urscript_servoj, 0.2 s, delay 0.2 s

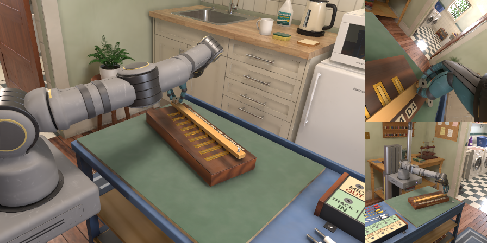R joints 24 82 82 43 -42 82 -79, 593 97 94, 0 0 -100, -9 100 0, 20, tips 12 23 104, 20 56 105, 5 55 105. Torso joints 568. Base. Camera -71 -576 540, 63 60 -49, 71 -70 5
servoj([0.4236, 1.4257, 1.4270, 0.7586, -0.7337, 1.4364, -1.3818])
rq_move(193)
set_thumb([0.012, 0.023, 0.104])
set_index([0.020, 0.056, 0.105])
set_middle([0.005, 0.055, 0.105])
set_torso([0.568])
set_base([0.000, 0.000, 0.0000])

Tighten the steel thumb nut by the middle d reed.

servoj([0.7266, 1.1227, 1.2383, 1.4682, -0.8718, 0.6955, -0.3376])
rq_move(240)
set_thumb([0.014, 0.035, 0.101])
set_index([0.020, 0.052, 0.104])
set_middle([0.005, 0.048, 0.103])
set_base([0.000, 0.000, 0.0002])
